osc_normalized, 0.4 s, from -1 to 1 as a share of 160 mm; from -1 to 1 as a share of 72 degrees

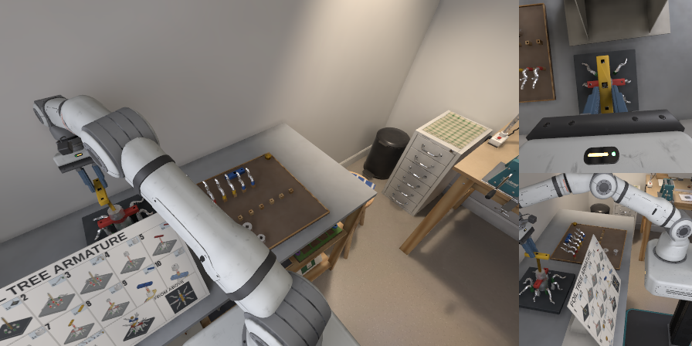R 660 220 223, -38 1 -93, 2 100 1, 21. Base. Camera -10 104 781, 57 -39 -72, -57 -82 0

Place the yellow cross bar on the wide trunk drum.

[-0.004, 0.000, -0.268, 0.000, 0.000, 0.000, 0.71, 0.000, 0.000, 0.000]
